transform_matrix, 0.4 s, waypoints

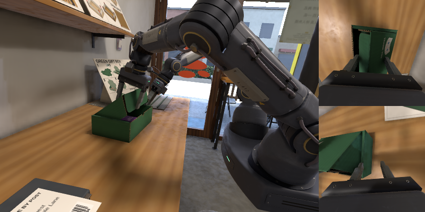R 541 -154 901, 45 29 -84, 2 -95 -31, 51. L 576 23 946, 25 -3 -97, 96 -11 25, 76. Base. Camera 355 634 1125, 15 -95 -28, -98 -18 9
right matrix: 0.892 0.020 0.451 0.541 -0.125 -0.949 0.289 -0.154 0.434 -0.314 -0.845 0.901; gripper: 0.051
left matrix: 0.117 0.962 0.248 0.576 0.993 -0.113 -0.031 0.023 -0.002 0.250 -0.968 0.946; gripper: 0.076
base: 0.000 0.000 0.000

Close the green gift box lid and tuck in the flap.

right matrix: 0.901 0.014 0.435 0.540 -0.111 -0.959 0.262 -0.155 0.420 -0.284 -0.862 0.889; gripper: 0.050
left matrix: 0.116 0.975 0.189 0.554 0.993 -0.114 -0.021 0.026 0.001 0.190 -0.982 0.924; gripper: 0.074
